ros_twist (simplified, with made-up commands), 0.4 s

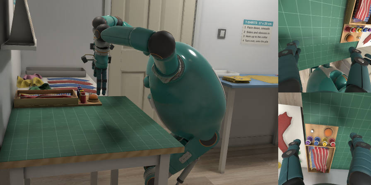R 425 -2 181, 0 0 -100, -47 88 0, 126, tips 0 -75 146, 12 74 147, -12 74 147. L 386 258 158, 12 -33 -94, 31 -88 35, 126, tips 0 75 145, 12 -74 147, -12 -74 147. Base. Camera 207 1540 412, 0 -98 -22, -100 -1 6

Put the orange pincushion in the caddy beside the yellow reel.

right_twist: {linear: {x: -0.009, y: -0.030, z: 0.044}, angular: {x: 0.01, y: 0.00, z: -0.08}}
right_gripper: {position: 0.126}
right_thumb: {thumb_x: 0.000, thumb_y: 0.000, thumb_z: 0.000}
right_index: {index_x: 0.000, index_y: 0.000, index_z: 0.000}
right_middle: {middle_x: 0.000, middle_y: 0.000, middle_z: 0.000}
left_twist: {linear: {x: -0.024, y: 0.017, z: 0.025}, angular: {x: 0.02, y: 0.01, z: 0.00}}
left_gripper: {position: 0.126}
left_thumb: {thumb_x: 0.000, thumb_y: 0.000, thumb_z: 0.000}
left_index: {index_x: 0.000, index_y: 0.000, index_z: 0.000}
left_middle: {middle_x: 0.000, middle_y: 0.000, middle_z: 0.000}
cmd_vel: {linear: {x: 0.000, y: 0.000}, angular: {z: 0.000}}
